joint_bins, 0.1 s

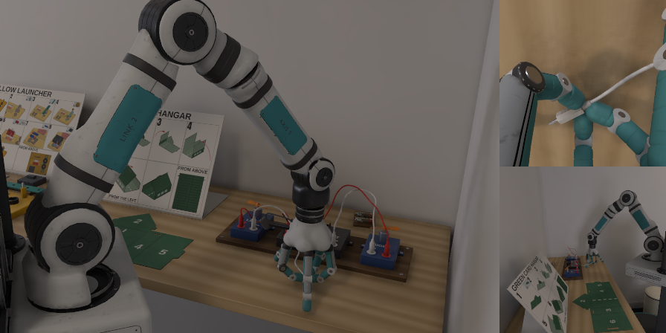R joints -10 26 114 0 40 18, 535 82 15, 0 0 -100, 99 -14 0, 8, tips 0 -11 132, 101 -33 139, 6 9 132, -7 11 132, -100 -32 140. Torso joints 544. Base. Camera 42 -788 617, 36 87 -33, 93 -37 3

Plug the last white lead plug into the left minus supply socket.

125 126 130 128 128 107 0 128 128 128 128 128 128 128 128 128 128 128 128 128 128 128 128 128 128 128
